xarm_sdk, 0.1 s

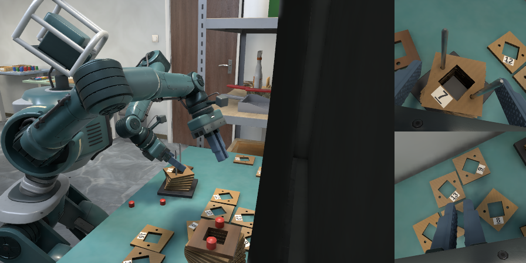R 507 -204 984, 41 -30 -86, -60 -80 0, 10. L 379 -22 888, 67 28 -68, 37 -93 -1, 96. Base. Camera 393 -896 1281, 6 95 -31, 100 -6 1
right.set_servo_cartesian([507.3, -203.6, 984.0, 179.8, -30.4, -36.5])
right.set_gripper_position(78)
left.set_servo_cartesian([379.0, -21.5, 887.8, -178.8, -46.8, 20.7])
left.set_gripper_position(743)
base.move(0.0, 0.0, 0.0)

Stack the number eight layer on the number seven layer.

right.set_servo_cartesian([506.3, -204.0, 983.0, 179.8, -30.5, -36.5])
left.set_servo_cartesian([380.8, -20.7, 937.8, -178.8, -46.8, 20.7])
base.move(-0.1, 0.1, 0.0)
